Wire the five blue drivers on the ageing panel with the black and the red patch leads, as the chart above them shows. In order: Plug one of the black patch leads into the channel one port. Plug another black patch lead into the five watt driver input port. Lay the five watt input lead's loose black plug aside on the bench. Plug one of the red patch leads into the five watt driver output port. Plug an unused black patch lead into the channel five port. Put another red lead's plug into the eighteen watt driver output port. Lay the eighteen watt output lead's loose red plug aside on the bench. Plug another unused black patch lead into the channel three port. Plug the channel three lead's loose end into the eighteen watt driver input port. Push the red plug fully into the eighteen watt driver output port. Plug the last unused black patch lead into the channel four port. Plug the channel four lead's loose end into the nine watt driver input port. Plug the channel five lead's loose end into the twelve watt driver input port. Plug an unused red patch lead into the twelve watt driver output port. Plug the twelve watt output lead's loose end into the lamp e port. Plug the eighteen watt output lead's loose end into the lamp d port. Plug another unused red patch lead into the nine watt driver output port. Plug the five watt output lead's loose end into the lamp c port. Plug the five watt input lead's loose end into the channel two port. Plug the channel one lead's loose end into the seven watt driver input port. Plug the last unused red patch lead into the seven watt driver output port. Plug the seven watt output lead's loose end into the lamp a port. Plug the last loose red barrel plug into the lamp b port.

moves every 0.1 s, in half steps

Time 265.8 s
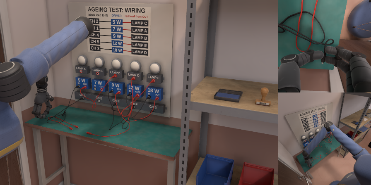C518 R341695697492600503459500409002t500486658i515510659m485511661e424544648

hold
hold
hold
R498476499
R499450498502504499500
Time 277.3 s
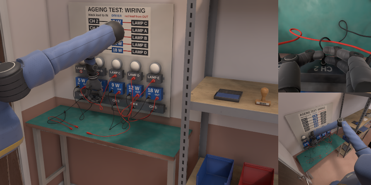C518 R426680722504599510409500542000t500487658i515505659m485511660e466547623

R502496508
R502498506t500506497i500498499m500492497
Rt500504498i500501500m500494498
hold
R502496506
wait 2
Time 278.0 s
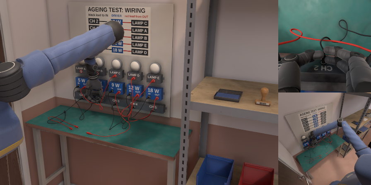C518 R427680722504599510409500542000t500487659i515506659m485511660e466547623

R501496504t500503498m500495499
R501496502t500498499i500506500m500502499
Rt500492500i500514501m500509500
R498498501t500490500i500515501m500511499
Rt500491501m500510500
R495492495t500496500m500505500
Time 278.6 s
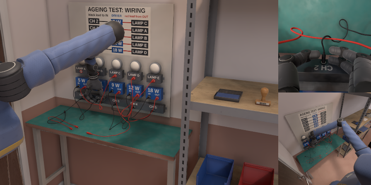C518 R427680722504599510409500542023t500476659i515521660m485522660e466547623

R493478491
R492464488
R491450484
R491438482
R490424478e499456482
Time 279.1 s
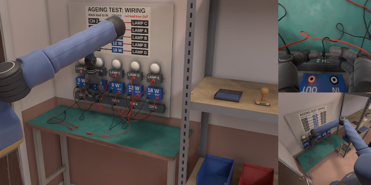C518 R425669719504599511409500542024t500476659i515522660m485523660e468541619

R486420473
R475438455
R467464435
R454486413498498501500e520484469
R442500404498496501500e518488474
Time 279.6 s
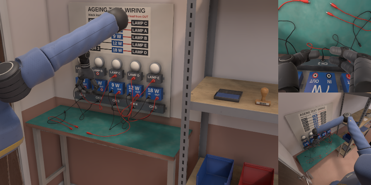C518 R416656701504599511409500541024t500476659i515522660m485523660e471530610

R425516432498488501500
R409530474496480501500
R396544515496470499500e445524570
R391552541496464499500e428528583
R389552548498464501500e424534582
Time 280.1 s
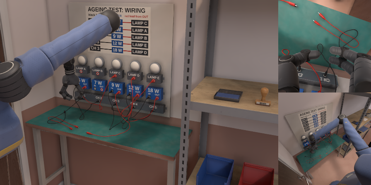C518 R393666700503600509402501520024t500476659i515522660m485523660e461533622

R391550548500464500500e424538576
R393548547500462500500e419538573
R391550550501462502500e415538568
R397548554502466501500
R413544558502468501500
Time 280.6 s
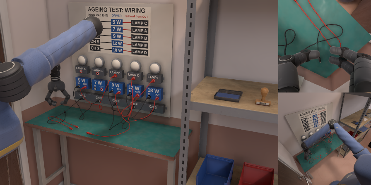C518 R361682716499600508401500483024t500476659i515522660m485523660e437543642

R448532567502476501500
R486518575502486499500e452526528
R516504577e464520521
R527498571e477520515
R526496555502500501500e486516510
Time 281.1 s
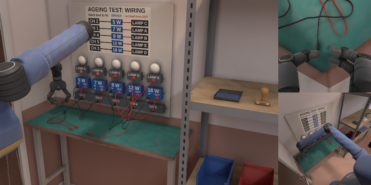C518 R361686736498600508404500473024t500476659i515522660m485523660e424549650

R516496535e490512507
R507496517
hold
hold
hold
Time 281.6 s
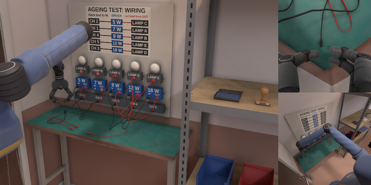C518 R362685739497600509404500473024t500476659i515522660m485523660e423550650

hold
R499498498
hold
hold
hold
R501510498t500502500i500499500m500499500
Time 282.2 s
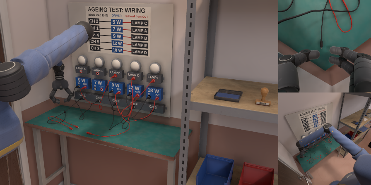C518 R363686739498600509404500473024t500476659i515522660m485523660e423550650

R505524496500498500500t500504498i500497499m500497499
R509546495500496500500t500502499i500499499m500499499
R513564494499496498500t500503499i500497499m500497499
R512564492499496498500t500505498i500496498m500496498e498542509
R507552494500496500500i500496499m500496499e498534507
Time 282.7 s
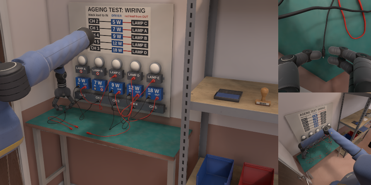C518 R366701738498600508405500470014t500482657i515518658m485519658e424558652

R503538497t500498501i500501501m500501501
R499526498
R498516499t500496502
R498510499
Ri500502502
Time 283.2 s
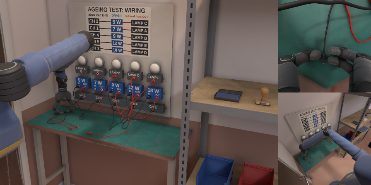C518 R366706737497600508405500469018t500479658i515519658m485520660e424563653

Rt500499501
Rt500505501i500497502m500496501
hold
Rm500495500
Rt500503500i500497501m500494499
Rt500503500i500497501
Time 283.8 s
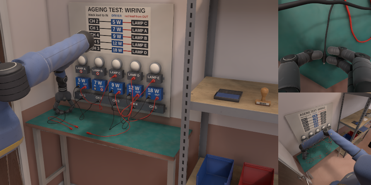C518 R366706737497600508405500470009t500484658i515516658m485515660e424563653

Ri500497502m500495500
Rt500497501i500497502m500501500
Ri500497502
Ri500497501
Ri500497501
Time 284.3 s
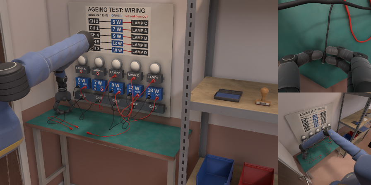C518 R366706737497600508405500470007t500483658i515512659m485514660e424563653

Ri500497501
Ri500497502
Ri500497502
Ri500497502
Ri500496501
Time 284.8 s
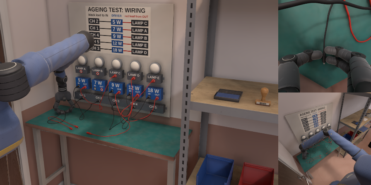C518 R366706737497600508405500470006t500483658i515508659m485515660e424563653

hold
Ri500496501
hold
Ri500496501
Rt500505498i500499499m500496498
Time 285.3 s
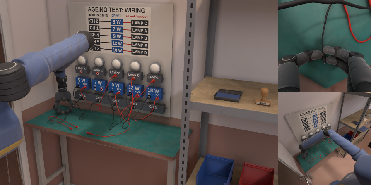C518 R366706737497600508405500470005t500482658i515505659m485515660e424563653

Rt500510496i500496498m500493497
Rt500513493i500493496m500490495
R499498498t500511494
R499488498
R498470499i500492496m500490495
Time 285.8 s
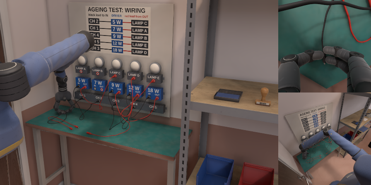C518 R367706737497600508405500470001t500486657i515505659m485513659e424563652

R498450499t500508496i500494497m500493497
R497448497
R497462497
R496478499t500508496
R496490501
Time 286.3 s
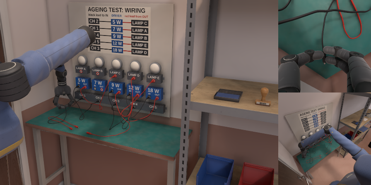C518 R366695737497600509405500470001t500486658i515505659m485513660e426556651

R498496501
hold
hold
R491484484e499488498
R482466468
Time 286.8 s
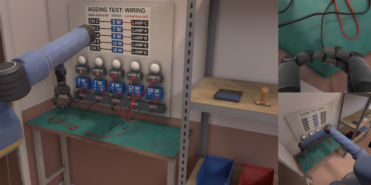C518 R366693735498600508405500469001t500486658i515505659m485513660e426554650

R473440449500504500500
R468422430498510501500
R476412422498520501500i500493497m500492497e527444471
R490408422498528499500t500509495i500492496m500491496e532442466
R523408435496532501500t500511494i500491495m500490495e546448458
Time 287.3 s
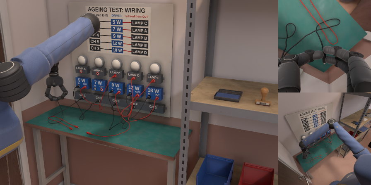C518 R361671716499600509401500486001t500486658i515505659m485513660e434539642

R556408447496536501500i500490495m500489495e562452447
R578412453496538501500t500512493e568456441
R587412456496538501500m500489494e567456437
R590412458496536499500e564458434
R588412458496536499500e559460431
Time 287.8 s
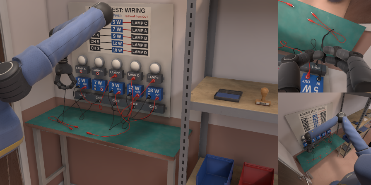C518 R384647704501600508402499520000t500486658i515505660m485512661e453525624

R585412457496538499500e557462430
R587414461498538499500e553464429
R582436473498532499500e542476442
R576464491498528499500e524478460
R558510523498518499500e505498495
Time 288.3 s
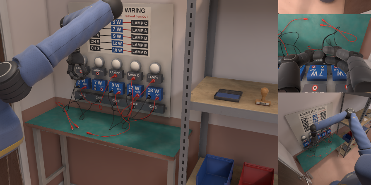C518 R407631697503600507413499549000t500486658i515504660m485512660e465516606

R543546548499508498500t500511494i500491495m500490495e495530526
R532572562t500510495i500493496m500492496e492550544
R528578563t500511494i500492495m500491495e490554546
R528576561t500512493i500491495m500490494e488556547
R524568556502502499500t500513492i500490494m500489494e489554543
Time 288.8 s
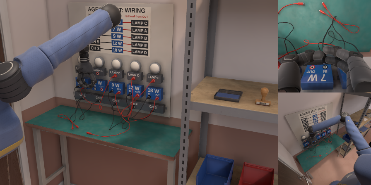C518 R416652714503600505414500550000t500486659i515505660m485512661e463527616

R518552541
R509534524
R503514512
Rt500511493i500491495m500490494
Rt500509495i500493496m500492496
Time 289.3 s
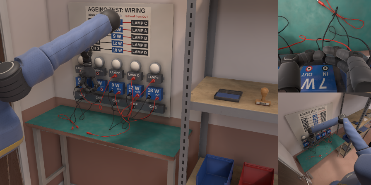C518 R418658719503600506414500551000t500486659i515504660m485512661e461533621

hold
hold
hold
R499498502500498500500
R500498508
R501498512500496500500
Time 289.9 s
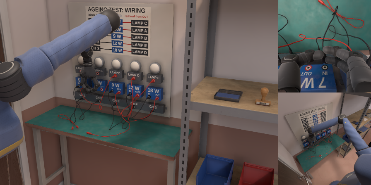C518 R419658720503600506413500550000t500486659i515504660m485512661e461533622

R502498514
R504496513
R503496512
R503496512
R503496512
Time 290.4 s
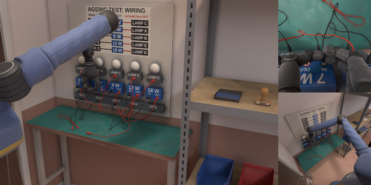C518 R420658724503600506413500549000t500486659i515504660m485512661e459534623

R504496513t500510494i500492496m500491495
R504496515t500511493
R506496515t500513492i500490495m500489494
R506496515i500490494
hold
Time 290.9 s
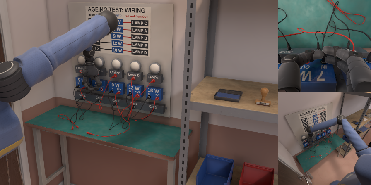C518 R421658726503600506412500548000t500486659i515504660m485512661e458535625

R503496510500500500500
hold
hold
R502496506t500511492i500492495m500491494
R499496502t500503497i500503498m500499497
Rt500494499i500513500m500507499
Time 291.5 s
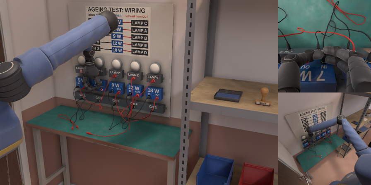C518 R421659726503600506412500548001t500485659i515506659m485513660e459535624

R498496501t500490501i500517501m500510500
Rt500489502i500517501m500511500
R496492501t500494500i500510501m500510500e491496505
R495482495t500499499i500504500m500508500
R490470486500500500500
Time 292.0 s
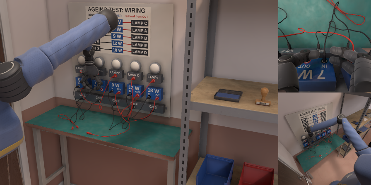C518 R421657725503600507412500548026t500476658i515523660m485525660e458533624

R481472464498486499500i500499500
R470482438495468497500m500498500
R461494420495444497500m500496500e513472473
R456508413493424498500e509470474
R462520426493412498500e502478485
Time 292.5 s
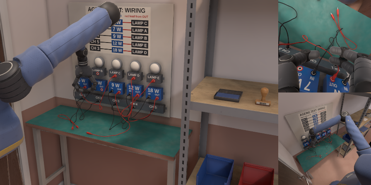C518 R412655706503600505400503500024t500476658i515522660m485523660e461524616

R472530446493410498500e495488497
R475534455491408498500e489492505
R475536457491408498500e486494508
R475536457494408500500e487494506
R475534457494408500500e487492506
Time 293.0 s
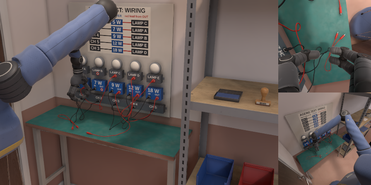C518 R406666694502600501437502422024t500476658i515522660m485523660e458520616

R477532457494410500500e484494511
R477534457494408502500e484494511
R475536457494408502500e482494511
R475536457494408502500e479496514
R477536457495408504500e479498514
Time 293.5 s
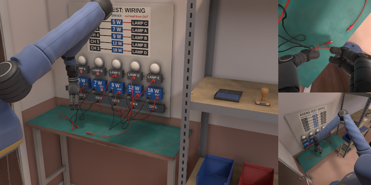C518 R400675683502600497511497401024t500476658i515522660m485523660e452517619

R478534458495408504500e479498514
R478532459495410504500e478500517
R478532460493410506500e476500517
R481524470493408506500e474496518
R488516479495408505500e481498514
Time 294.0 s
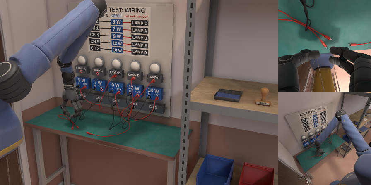C518 R395685672502600493589495454024t500476658i515522660m485523660e445515624

R492506488496412507500e520526503
R496502495496420507500e557556494
R499500498497440505500e557558494
R500498500499462502500e537544498
R496498499498482501500
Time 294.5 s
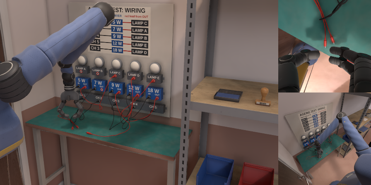C518 R395686671501600492599500510024t500476658i515522660m485523660e454525623

hold
R496496499
hold
R499500498t500502500i500498500m500498500e510514499
R501512496t500502499i500498499m500498499e520536503
